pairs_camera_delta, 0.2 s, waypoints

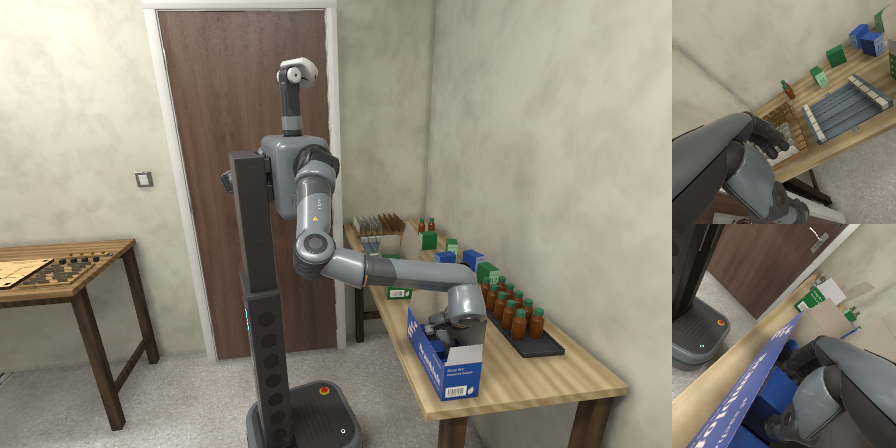R 284 328 912, 16 93 34, -16 -32 94, 40, tips 16 17 124, 26 74 124, 6 74 125, -15 73 121. L -73 -172 1735, 3 95 32, -96 11 -25, 66, tips 17 -5 124, 27 -87 125, 6 -88 124, -16 -89 121. Base. Camera 1535, -3 -95 -32

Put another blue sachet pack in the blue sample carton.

R: position x=+0 y=-2 z=-1 grip=-13 thumb thumb_x=+0 thumb_y=-1 thumb_z=+0 index index_x=+0 index_y=-1 index_z=+0 middle middle_x=+0 middle_y=-1 middle_z=+0 ring ring_x=+0 ring_y=-1 ring_z=+0 | L: position x=+0 y=+0 z=+0 grip=+1 thumb thumb_x=+0 thumb_y=+1 thumb_z=+0 index index_x=+0 index_y=+0 index_z=+0 middle middle_x=+0 middle_y=+0 middle_z=+0 ring ring_x=+0 ring_y=+0 ring_z=+1 | base forward=+0 left=+0 turn_left=+0.0
